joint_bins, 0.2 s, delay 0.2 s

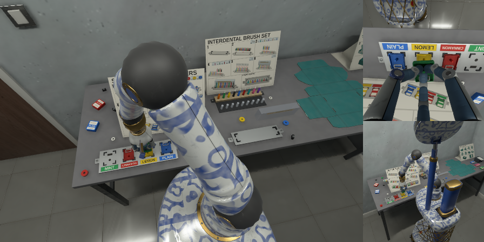R joints -44 32 -7 122 8 27 -31, 366 235 92, 1 0 -100, 46 89 0, 3, tips 0 -9 146, 9 5 146, -7 4 146. Torso joints 569. Base. Head -10 57. Camera 9 139 800, 54 -10 -83, -17 -98 0

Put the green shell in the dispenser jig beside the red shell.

110 148 124 93 133 144 144 0 128 128 128 128 128 128 128 128 128 128 128 128 128 128 128
